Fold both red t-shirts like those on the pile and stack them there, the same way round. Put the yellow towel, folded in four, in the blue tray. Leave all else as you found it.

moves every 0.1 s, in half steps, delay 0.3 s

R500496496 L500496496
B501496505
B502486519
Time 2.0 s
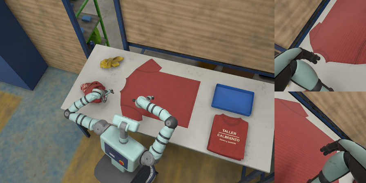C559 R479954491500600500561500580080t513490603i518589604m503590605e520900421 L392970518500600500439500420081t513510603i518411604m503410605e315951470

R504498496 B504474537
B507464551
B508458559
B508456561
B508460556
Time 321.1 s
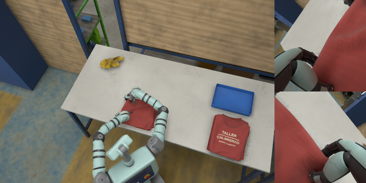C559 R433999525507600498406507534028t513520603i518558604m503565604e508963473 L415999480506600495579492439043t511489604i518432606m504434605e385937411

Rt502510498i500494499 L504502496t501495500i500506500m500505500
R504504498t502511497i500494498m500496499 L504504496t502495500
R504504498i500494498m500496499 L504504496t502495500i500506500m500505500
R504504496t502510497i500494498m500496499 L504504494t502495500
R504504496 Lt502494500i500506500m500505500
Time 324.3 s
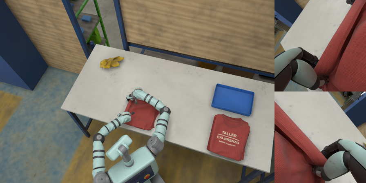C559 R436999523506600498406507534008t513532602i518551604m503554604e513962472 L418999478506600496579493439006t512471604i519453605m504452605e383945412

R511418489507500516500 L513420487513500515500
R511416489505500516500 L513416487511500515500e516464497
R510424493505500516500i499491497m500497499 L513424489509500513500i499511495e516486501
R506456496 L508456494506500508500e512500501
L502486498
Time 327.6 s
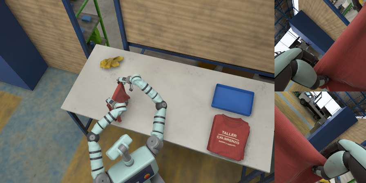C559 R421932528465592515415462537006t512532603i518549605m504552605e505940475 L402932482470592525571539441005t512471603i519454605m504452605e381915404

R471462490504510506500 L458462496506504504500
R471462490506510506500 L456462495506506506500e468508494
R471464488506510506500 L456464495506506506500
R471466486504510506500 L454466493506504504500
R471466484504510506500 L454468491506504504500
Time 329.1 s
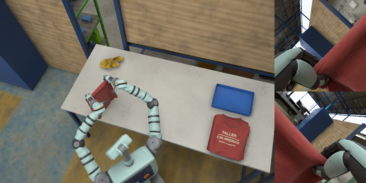C559 R396908520457582537437443553005t512532603i518549605m504552605e488928474 L364909482462582542555557439005t512471604i519454605m504452605e354914392

R473488480504512504500 L458488494504506502500
R473488480504510502500 L460488494504506502500
R473490480502510502500 L460490494504506504500
R473490480502512504500 L460492494504506504500
R473492480504512502500 L460490494504506502500
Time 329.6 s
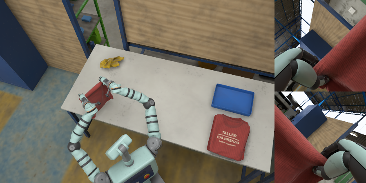C559 R389906517459580543444440558005t511532603i518549605m504552605e482926473 L354906482463580546551559438005t512471604i519454605m504452605e348916388

R473490478504512502500 L460492494504506502500
R473492478504512502500 L462494494504506502500
R473494478504510502500 L462494494504506502500
R479494481504510504500 L466496494502504502500e487506489
R487496485502508502500 L476494495502504502500e490504491
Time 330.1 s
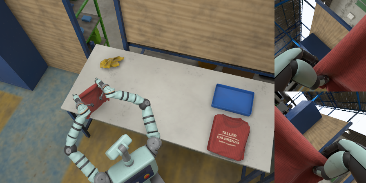C559 R381904512462578549452438562005t511532603i518549605m504552605e474923470 L342905481463578551546563437005t512471604i519454605m504452605e342918384

R493498490 L488494497e496500496
Le500500500
R502496496
hold
L502498496
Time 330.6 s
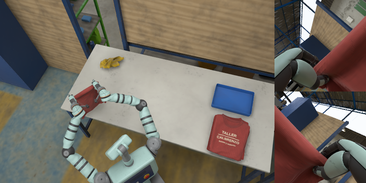C559 R376904509465577553457436564005t511532603i518549605m504552605e467922468 L335904481464577553543564436005t512471604i519454605m504452605e338919380

hold
hold
hold
R504496498
L506496498
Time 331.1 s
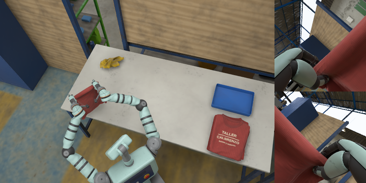C559 R376904509464577553457436564005t511532603i518549605m504552605e467922468 L335904481464577553543564436005t512471604i519454605m504452605e338919380

R504496498
hold
hold
hold
hold
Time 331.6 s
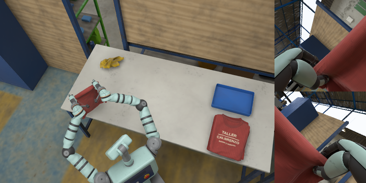C559 R376904509464577553457436564005t511532603i518549605m504552605e468922468 L336904481464577553543564436005t512471604i519454605m504452605e338919380

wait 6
B497498496
B489492487
B480485476
B471479466
B463474456
B456469448
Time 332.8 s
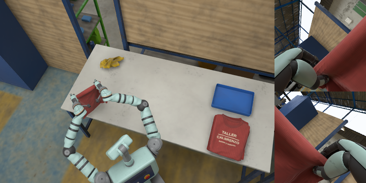C559 R382905510467577554458436565005t511532603i518549605m504552605e472922467 L341905483466577554542564435005t512471604i519454605m504452605e341919381

B451466443
L500496496 B448465440
B448465438
B449465439
R498498496t504513495 B451467443
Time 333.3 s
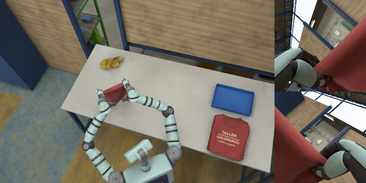C559 R442904509477577560472436571005t511532603i518549605m504552605e517922452 L397904490477577560528564428005t513471604i519454605m504452605e373919390

B456470449
B463474456
R490498499500502500500 B471480465
B480486476
B490492487
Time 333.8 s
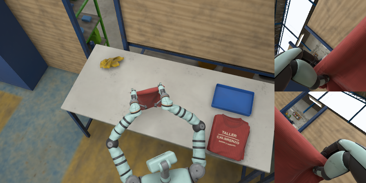C559 R508904493490577563488436576005t510532603i518548605m504552605e569922421 L459904485490577563512564424005t513471604i519454605m504452605e414919393

B496495494
B497490491
B495479483
B492468473
B489458464
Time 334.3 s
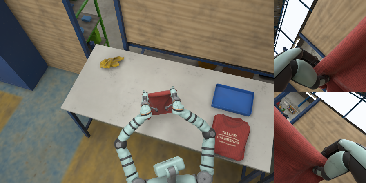C559 R526905487496577564494436577005t510532603i518548605m504552605e588922407 L477905483495577564507564423005t513471604i519454605m504452605e432919393

B486450457
B484445452
B483441449
B482439447
B482439447
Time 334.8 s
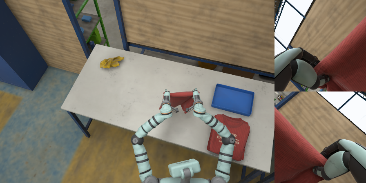C559 R579904478504577564506436577005t510532603i518548605m504552605e626922390 L530904481504577564495564423005t514471604i519454605m504453605e470919399

B482441449
B484445452
B486452458
B489460465
B491469474
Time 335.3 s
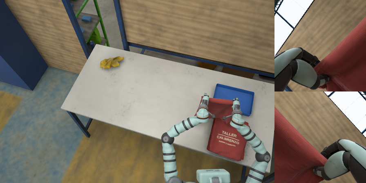C559 R639904456516577562519436574005t510532603i518548605m504552605e665922365 L591904468515577562481564426005t514471604i519454605m504453605e512919399

B494480483
B498491492
hold
hold
hold
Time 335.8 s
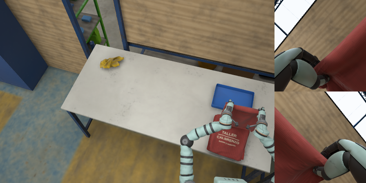C559 R672904438522577560527436572005t510532603i518548605m504552605e691922342 L626904455522577560473564428005t514471604i519454605m504453605e543919394

hold
hold
hold
hold
hold
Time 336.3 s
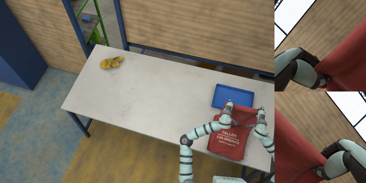C559 R671904439522577560527436572005t510532603i518548605m504552605e692922341 L625904456522577560474564428005t514471604i519454605m504453605e545919394

hold
hold
hold
hold
R506498534 L506498534
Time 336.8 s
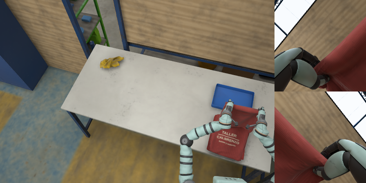C559 R671904439522577560527436572005t510532603i518548605m504552605e692922341 L625904456522577560474564428005t514471604i519454605m504453605e545919394

R512504573 L512504573
R513512583 L513512583
R512518575502498498500 L514518575
R513534559 L512532561
R511546545 L511546547
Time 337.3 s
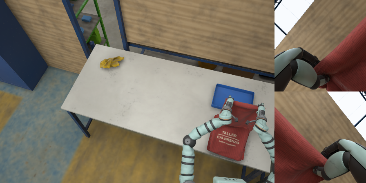C559 R673905449522577560527436572005t510532603i518548605m504552605e686922345 L627905466522577560473564428005t514471604i519454605m504453605e549920394

R507532524 L506532526
hold
R500496494
L496496492
hold
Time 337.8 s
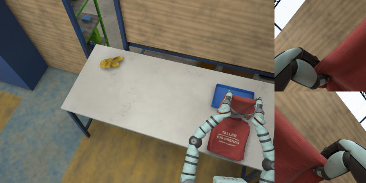C559 R676914463522577560526436572005t510532603i518548605m504552605e674924352 L630914480522577560474564428005t514471604i519454605m504453605e560924394

hold
hold
hold
R498498492
hold
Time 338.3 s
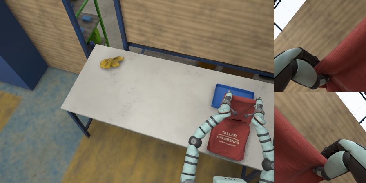C559 R676914463522576561526436572005t510532603i518548605m504552605e674924352 L630914480522577560474564428005t514471604i519454605m504453605e560924394

hold
hold
hold
R497514488 L497514488
R491532475 L493530478
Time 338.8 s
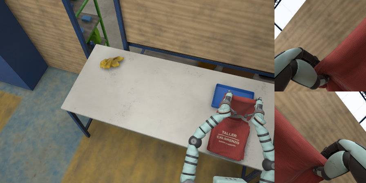C559 R676914463522576561526436572005t510532603i518548605m504552605e674925352 L630914480522577560474564428005t514471604i519454605m504453605e560924394

R485538453e563530482 L485536455e443524517
R476536428 L476536430e429522516
R471536412 L469538412e425524512
R471540408 L469540408e434524506
R473550412 L473550414e444524503
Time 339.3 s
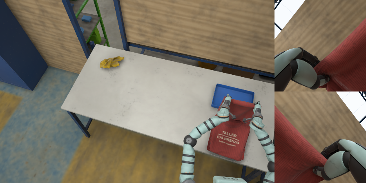C559 R674921456522576561526435572005t510532603i518548605m504552605e684929349 L628921473522576561474564428005t514471604i519454605m504453605e552928396

R475560418 L477560420
R478568427496500502500 L478568427
R478570431494500502500 L478570431496500502500
R478572433 L480574433494500502500
R480574435496500502500e519536481 L480576435494498502500
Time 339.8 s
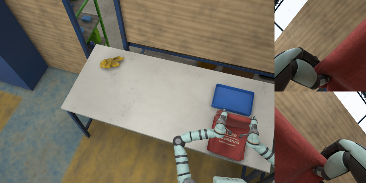C559 R666936433522576561526435571005t510532603i518548605m504551605e701938340 L620936450522576561474565429005t514471604i519454605m504453605e533934398

R482578437494502504500e517536483 L482578437494500502500
R482582439490502503500e513540487 L482580439492500504500e488532499
R481584441488500503500e511544487 L481584441490500505500e492534500
R483582441488500503500e509544486 L483582441490500505500e496538500
R485576447490500503500e505540488 L485576447488500505500e500538500
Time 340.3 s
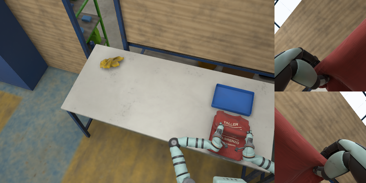C559 R661960414521579557527439575005t510532603i518548605m504551605e709951333 L614960431521579557473561425005t514471604i519454605m504453605e524945398

R487566455488500503500 L489566455488500503500e500534500
R488554463488500503500 L490556463488500503500
R492546471488500503500 L492546471488500505500
R493532480490500503500 L493530480492500504500
R495518488494502504500 L497516486494500504500
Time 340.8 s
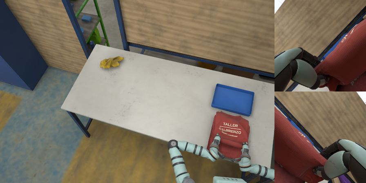C559 R657979401518585550528447580005t510532603i518548605m504551605e710960330 L611979418519585550471553420005t514471604i519454605m504453605e523953398

R496506494496502502500 L498506494
hold
R500496498 L498498498
hold
hold
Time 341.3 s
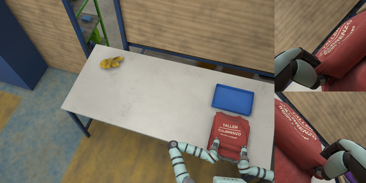C559 R656986398516588544530453583005t510531603i518548605m504551605e710964329 L610986415516588544470547417005t514471604i519454605m504453604e524957397

hold
hold
R500496500
hold
hold
R498498498
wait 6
